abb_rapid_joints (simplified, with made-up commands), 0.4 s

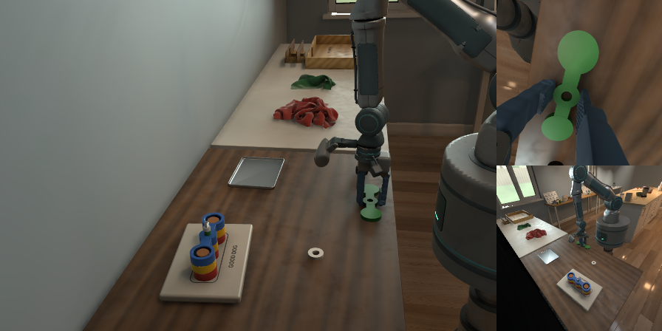R joints 16 48 137 -9 -8 74, 362 -90 13, 4 1 -100, 99 16 4, 41. Torso joints 272. Base. Camera 233 1086 725, 33 -83 -45, -94 -35 -6
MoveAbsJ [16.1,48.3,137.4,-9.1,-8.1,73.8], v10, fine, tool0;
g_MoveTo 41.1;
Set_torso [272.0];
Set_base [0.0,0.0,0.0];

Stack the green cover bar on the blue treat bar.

MoveAbsJ [14.4,44.8,138.1,-9.2,-5.7,75.7], v60, fine, tool0;
g_MoveTo 35.2;
